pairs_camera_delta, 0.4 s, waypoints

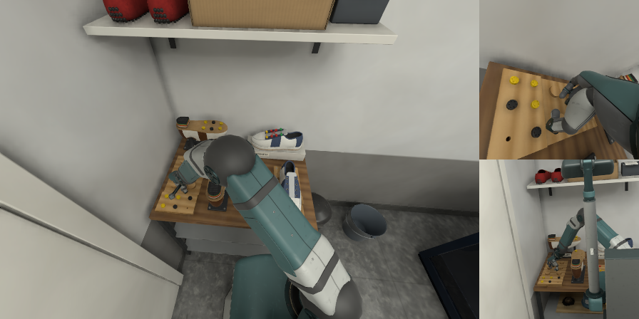R -277 133 860, 0 64 77, -73 -53 44, 17, tips 17 24 106, 17 69 108, 6 43 75. Base. Head 5 50. Camera 813, 0 -64 -77

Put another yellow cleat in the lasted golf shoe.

position x=-19 y=+31 z=+9 rotation rx=+0.0 ry=-1.7 rz=-1.2 thumb thumb_x=+0 thumb_y=+0 thumb_z=+0 index index_x=+0 index_y=+0 index_z=+0 middle middle_x=+0 middle_y=+0 middle_z=+0 | base forward=+0 left=+0 turn_left=+0.0 | head pan=+0.1 tilt=+0.0
